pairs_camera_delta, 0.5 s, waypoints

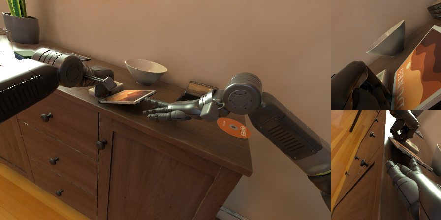R 14 73 451, -28 81 51, -75 -52 40, 38, tips 55 104 74, 27 144 97, 1 170 73, -18 145 97, -39 121 88. L -196 -55 549, -9 56 82, -29 77 -56, 0, tips 21 -44 81, 18 -44 123, 6 -43 74, -10 -40 66, -22 -39 60. Camera 263, 21 -86 -47

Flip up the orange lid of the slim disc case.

R: position x=-3 y=+4 z=+2 rotation rx=-1.1 ry=+0.0 rz=-2.1 grip=-4 index index_x=+0 index_y=+0 index_z=+0 middle middle_x=+6 middle_y=-8 middle_z=+17 ring ring_x=+0 ring_y=+0 ring_z=+0 little little_x=+0 little_y=-1 little_z=+0 | L: position x=+8 y=+11 z=+4 rotation rx=-1.3 ry=+0.5 rz=+0.3 thumb thumb_x=+0 thumb_y=-1 thumb_z=+0 index index_x=+6 index_y=+23 index_z=-13 middle middle_x=+0 middle_y=+0 middle_z=+0 ring ring_x=+0 ring_y=+0 ring_z=+0 little little_x=+0 little_y=+1 little_z=+0
